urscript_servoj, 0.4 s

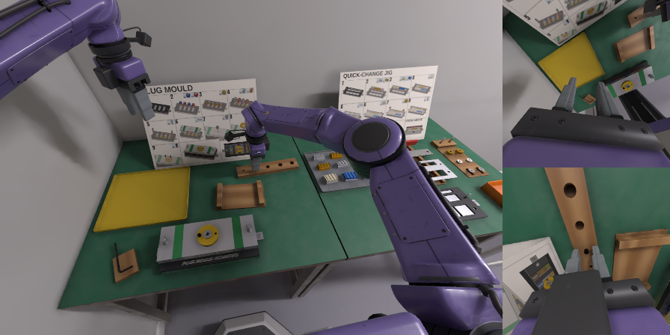R joints 103 11 53 56 98 84 -79, 632 -113 42, 0 0 -100, -100 0 0, 24. L joints 125 21 66 55 -13 -126 -146, 599 180 321, 0 0 -100, -65 -76 0, 38. Torso joints 682. Base. Camera 128 -13 597, 66 -11 -74, -17 -99 0
servoj([1.8051, 0.1872, 0.9171, 0.9759, 1.7117, 1.4598, -1.3749]) # right
rq_move(189) # right
servoj([2.1899, 0.3666, 1.1518, 0.9679, -0.2337, -2.1906, -2.5449]) # left
rq_move(153) # left
set_torso([0.682])
set_base([0.000, 0.000, 0.0000])

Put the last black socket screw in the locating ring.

servoj([1.7882, 0.1855, 0.9168, 0.9709, 1.7087, 1.4443, -1.3696]) # right
set_base([0.000, 0.000, -0.0004])
